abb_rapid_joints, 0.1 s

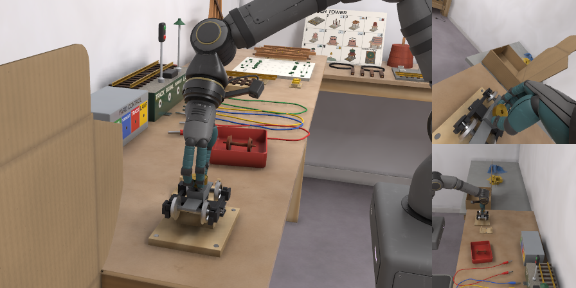R joints 21 25 35 99 27 55 -94, 455 162 88, 0 0 -100, 1 100 0, 19, tips 13 23 104, 19 55 105, 3 56 105. Torso joints 495. Base. Camera 275 865 404, 21 -92 -34, -97 -23 5
MoveAbsJ [20.7,25.3,34.6,99.3,27.3,55.3,-94.2], vmax, fine, tool0;
g_MoveTo 19.2;
Set_thumb [13.0,23.3,104.0];
Set_index [18.6,54.7,104.7];
Set_middle [3.5,55.5,104.6];
Set_torso [495.1];
Set_base [0.0,0.0,0.0];

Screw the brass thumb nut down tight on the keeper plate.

MoveAbsJ [19.6,13.1,32.6,113.7,35.9,34.5,-73.9], vmax, fine, tool0;
g_MoveTo 4.2;
Set_thumb [13.5,38.2,99.5];
Set_index [17.0,47.7,102.7];
Set_middle [3.7,51.8,103.2];
Set_base [-0.1,0.1,0.0];
